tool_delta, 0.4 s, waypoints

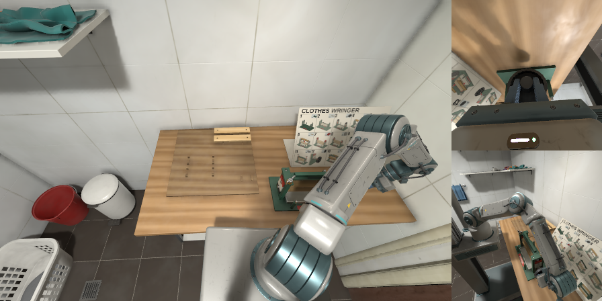R 562 718 367, -58 82 0, 0 0 -100, 28. Base. Camera 1567, 0 78 62, 100 0 0

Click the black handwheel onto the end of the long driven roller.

R482498513499497500472 B500500503
